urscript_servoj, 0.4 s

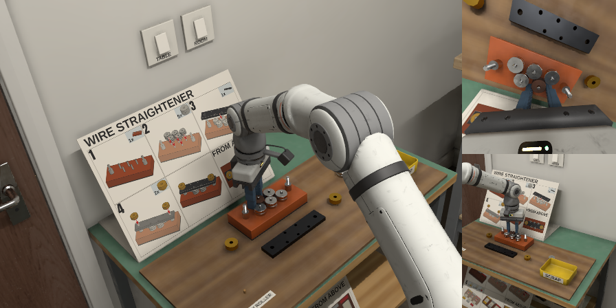R joints 36 48 71 0 61 -40, 599 -389 52, 0 0 -100, -7 100 0, 27. Torso joints 436. Camera 147 405 825, 44 -69 -57, -88 -47 -10
servoj([0.6250, 0.8444, 1.2379, -0.0018, 1.0613, -0.6912])
rq_move(193)
set_torso([0.436])

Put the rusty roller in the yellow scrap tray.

servoj([0.6247, 0.8224, 1.2203, -0.0020, 1.1010, -0.6909])
rq_move(216)
